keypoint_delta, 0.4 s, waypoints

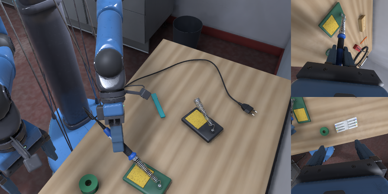R -251 554 255, 6 100 -8, -52 -4 -85, 94. L -79 640 372, 8 77 -63, 7 -64 -77, 22. Camera 1622, -1 76 65, 100 1 0

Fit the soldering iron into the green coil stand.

R500500500 L500499501503474468497527531
